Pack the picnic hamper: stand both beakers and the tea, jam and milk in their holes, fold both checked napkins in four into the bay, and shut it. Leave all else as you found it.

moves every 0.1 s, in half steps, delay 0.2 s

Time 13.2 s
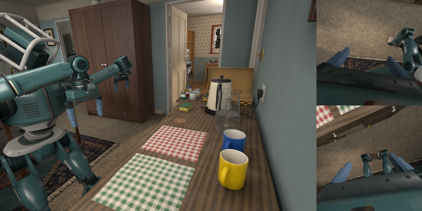C518 R429564401499600500449500414110e377526350 L426573571501600500449500414110e448517499

hold
R500494500 L500494500
R500480500e500482500 L500480500e500482500
R500464500e500464500 L500464500e500464500
R500458500e500456500 L500458500e500454500
R500464500e500462500 L500466500e500460500
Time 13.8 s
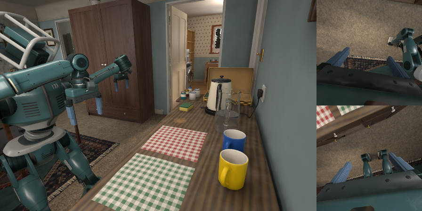C518 R429560401499600500449500414110e377523350 L426569571501600500449501414110e448513499

R500478500e500476500 L500478500e502476500
hold
hold
hold
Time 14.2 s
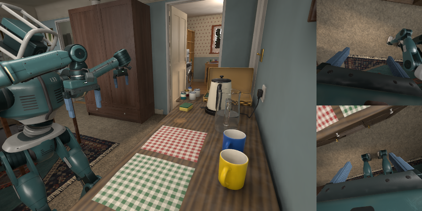C518 R429555401499600500449500414110e377517350 L426564571501600500449501414110e448508499

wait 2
L500498504502500500500
L497496518506500502500
L489488545516500505500
L481478575529500508500e508524524
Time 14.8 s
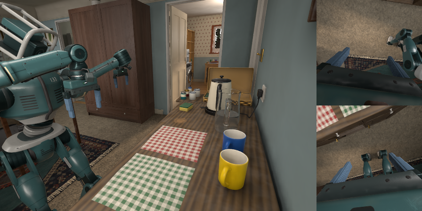C518 R429555401499600500449500414110e377517350 L426564571501600501449501414110e448508499

L473462606541500513500e510534533
L465440631553500518500e509542543
L456414649564502526500e508548552
L453380660572504533500e504554558
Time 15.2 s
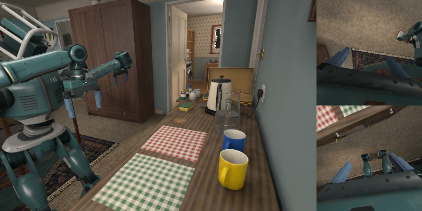C518 R429555401499600500449500414110e377517350 L422558589494597524448517416110e450514507

L453342664581508540500e497556568
L461306653588510548500e489564577
L477272634592510558500e480562584
L503248606595512568500e470558584
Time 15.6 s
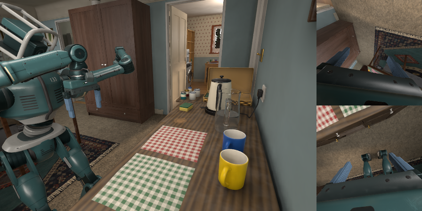C518 R429555401499600500449500414110e377517349 L412531622475568569438543435110e449525521

L535236572593516576500e460550585
L573242537590516582500e448544588
L609264506586516586500e440532584
L637304486580518589500e431522581
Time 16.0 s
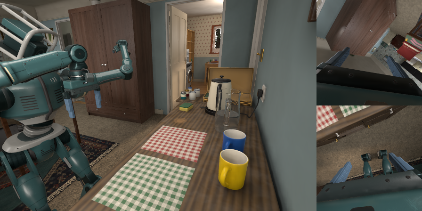C518 R429555401499600500449500414110e377517349 L415480641467496594412537471110e441535539

L655350473574516589500e425510575
L656398469566514588500e421498570
L651442473558514584500e420486560
L631478483550512581500e419474552
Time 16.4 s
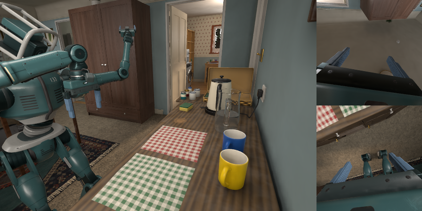C518 R429555401499600500449500414110e377517350 L443443638499436577401488489110e426538555

L604504495543508573500
L574520503537506566500
L549526509530504558500
L525526514524502550500e437454516
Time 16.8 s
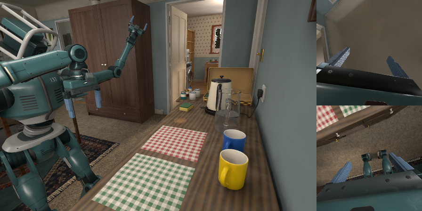C518 R429555401499600500449500414110e377517350 L467439635542425551420443482110e411532564

L509522513519500543500e445456512
L495516512514500533500e456462507
L491512511510500525500e470470502
L491508509507500518500e478476500
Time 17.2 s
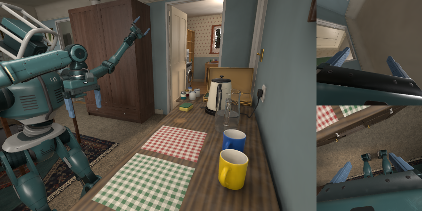C518 R429555401499600500449500414110e377517350 L472444638566436539443423472110e401523566

L494504504505500510500
L498502502502500504500
hold
hold
